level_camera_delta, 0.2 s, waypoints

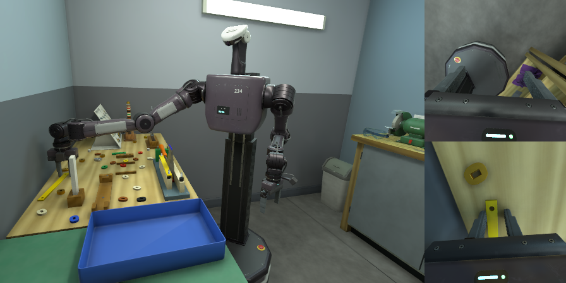R -655 460 1027, 0 100 1, 97 0 25, 33. L 281 531 951, 0 100 0, -69 0 -73, 110. Base. Camera 1252, 1 26 97, 100 -5 0

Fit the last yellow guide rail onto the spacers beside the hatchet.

R500500501499500501467 L500500500 B500500500
